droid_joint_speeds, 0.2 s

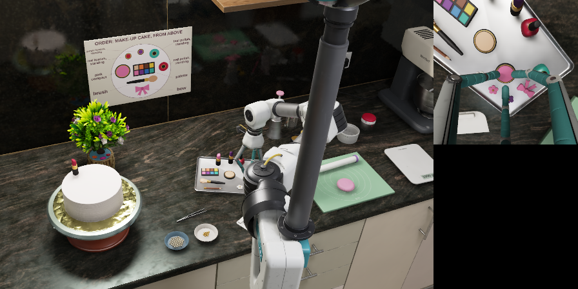R joints 84 134 -115 78 -79 62 -70, -35 -763 981, 0 0 -100, -98 -18 0, 26, tips 0 -19 199, 17 9 199, -17 9 199. Torso joints 533. Base. Camera 244 844 2395, -7 -78 -62, -100 5 5

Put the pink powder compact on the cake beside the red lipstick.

[0.01, -0.01, -0.02, -0.01, 0.00, -0.01, -0.01, 0.84, 0.000, -0.009, 0.000, 0.008, 0.005, 0.000, -0.004, 0.005, 0.000, 0.000, 0.000, 0.000, 0.00]
